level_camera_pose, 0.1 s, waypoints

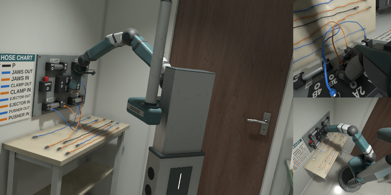R -434 364 1897, -28 61 75, -24 71 -66, 0, tips 19 35 107, 18 57 109, 7 43 64. Base. Camera 602, 3 18 98, 99 -15 0
R392591724472561575476571434000t500500500i500500500m500500500 B500500500

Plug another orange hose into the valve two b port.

R391590725472560575477571434000t502521487i505480486m500501500
